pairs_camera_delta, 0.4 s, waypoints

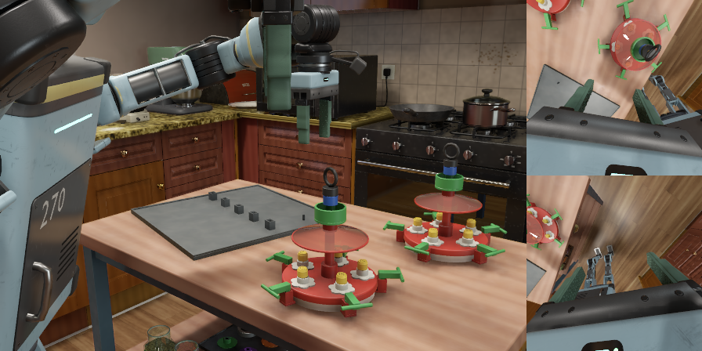R 13 -86 525, 2 97 25, 2 25 -97, 110. L 101 -81 1020, 2 97 25, -57 21 -79, 70. Base. Camera 473, -2 -97 -25

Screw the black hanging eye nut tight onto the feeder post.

done
